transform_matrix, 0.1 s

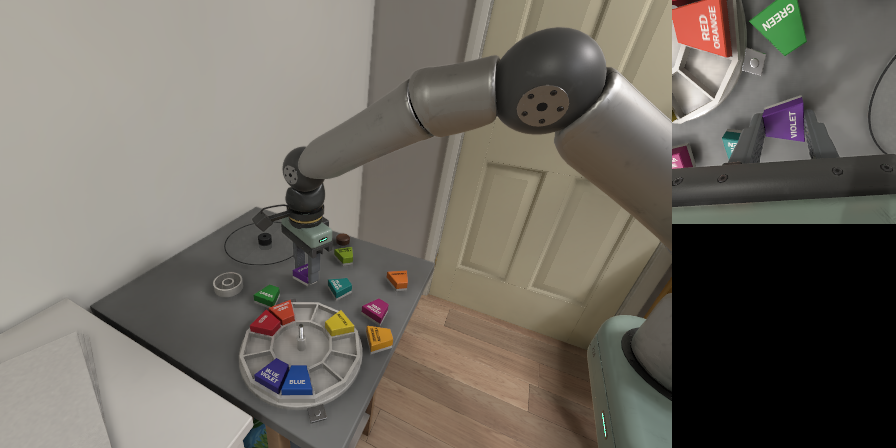R 661 65 862, 0 0 -100, 92 -39 0, 39. Base. Camera 353 525 1302, 40 -76 -51, -88 -48 3
matrix: 0.395 0.919 0.004 0.661 0.919 -0.395 0.001 0.065 0.003 0.004 -1.000 0.862; gripper: 0.039
base: 0.000 0.000 0.000

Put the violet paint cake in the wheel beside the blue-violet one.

matrix: 0.271 0.962 -0.004 0.657 0.962 -0.271 0.001 0.084 0.000 -0.005 -1.000 0.879; gripper: 0.036
